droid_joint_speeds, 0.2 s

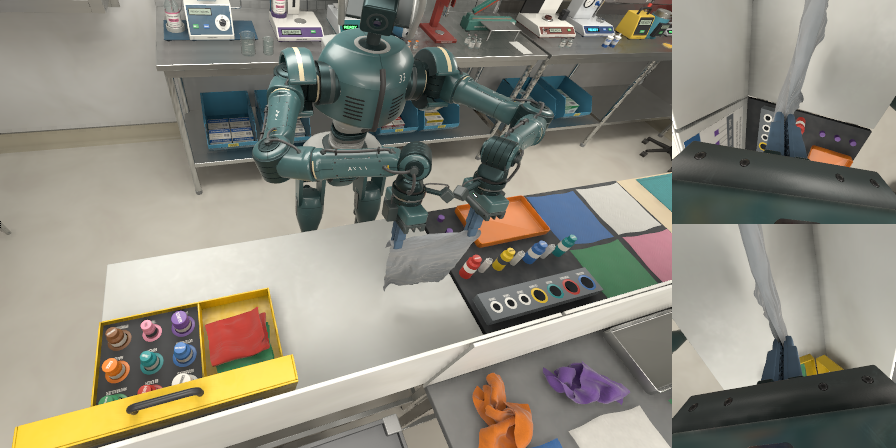R joints 88 21 -71 85 74 -102 -30, 541 -77 333, 23 -1 -97, 97 0 23, 2. L joints 96 30 -82 88 83 -94 -33, 542 123 332, 23 1 -97, -97 2 -23, 3. Torso joints 488. Base. Camera 931 -417 961, -57 27 -77, 27 95 13

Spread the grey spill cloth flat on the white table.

[0.00, 0.00, 0.00, 0.00, 0.00, 0.00, 0.00, 0.98, 0.00, 0.00, 0.00, 0.00, 0.00, 0.00, 0.00, 1.00, 0.000, 0.000, 0.000, 0.00]
